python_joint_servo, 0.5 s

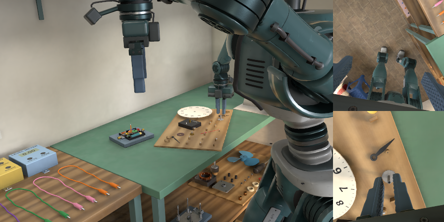R joints 28 112 -100 88 139 -30 61, 77 -665 48, 0 0 -100, -89 46 0, 16. L joints 126 38 -98 105 -59 97 -114, 392 141 410, 0 0 -100, 0 -100 0, 110. Torso joints 447. Base. Camera 352 837 571, -1 -95 -32, -100 3 -5
right.servo_j([0.493, 1.962, -1.744, 1.528, 2.420, -0.522, 1.062])
right.gripper.move(0.016)
left.servo_j([2.205, 0.668, -1.714, 1.829, -1.027, 1.692, -1.983])
left.gripper.move(0.110)
torso.move(0.447)
base.move(0.000, 0.000, 0.000)

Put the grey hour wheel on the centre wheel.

right.servo_j([0.510, 1.906, -1.784, 1.491, 2.438, -0.491, 1.049])
